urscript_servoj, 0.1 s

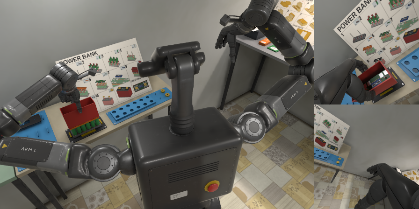R joints 138 68 -69 116 -79 110 -130, 360 -298 339, 0 0 -100, 100 0 0, 96, tips 15 -12 123, 21 106 124, 4 106 125, -13 107 122, -28 104 102. L joints 138 73 -110 123 81 -87 66, 435 327 143, -14 -3 -99, -94 -31 14, 57, tips 15 -9 124, 24 -82 125, 6 -82 125, -10 -42 56, -22 -42 51. Torso joints 186. Base. Camera -308 160 761, 71 -18 -67, -27 -96 -2
servoj([2.4061, 1.1804, -1.2081, 2.0218, -1.3796, 1.9148, -2.2634]) # right
rq_move(0) # right
set_thumb([0.015, -0.012, 0.123]) # right
set_index([0.021, 0.106, 0.124]) # right
set_middle([0.004, 0.106, 0.125]) # right
set_ring([-0.013, 0.107, 0.122]) # right
set_little([-0.028, 0.104, 0.102]) # right
servoj([2.4019, 1.2728, -1.9252, 2.1501, 1.4204, -1.5174, 1.1567]) # left
rq_move(102) # left
set_thumb([0.015, -0.009, 0.124]) # left
set_index([0.024, -0.082, 0.125]) # left
set_middle([0.006, -0.082, 0.125]) # left
set_ring([-0.010, -0.042, 0.056]) # left
set_little([-0.022, -0.042, 0.051]) # left
set_torso([0.186])
set_base([0.000, 0.000, 0.0000])

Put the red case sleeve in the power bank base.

servoj([2.4039, 1.3088, -1.9224, 2.2201, 1.3613, -1.5078, 1.1967]) # left
rq_move(142) # left
set_thumb([0.016, -0.022, 0.123]) # left
set_index([0.023, -0.074, 0.125]) # left
set_middle([0.006, -0.076, 0.124]) # left
set_ring([-0.011, -0.041, 0.057]) # left
set_little([-0.021, -0.041, 0.052]) # left
set_base([0.000, 0.000, 0.0001])
